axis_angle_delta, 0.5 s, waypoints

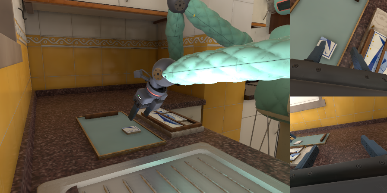R 586 -507 1040, 99 12 -1, 12 -99 7, 110. L 845 -99 975, 19 -58 -79, -95 -32 0, 66. Camera 1121 553 1189, -41 -89 -20, -91 42 0

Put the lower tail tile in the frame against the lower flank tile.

right position: 0.1 0.1 0.0; rotation: 0.14 0.85 0.50 0.8
left position: 3.4 2.8 -1.6; rotation: -0.34 -0.06 -0.94 16.7
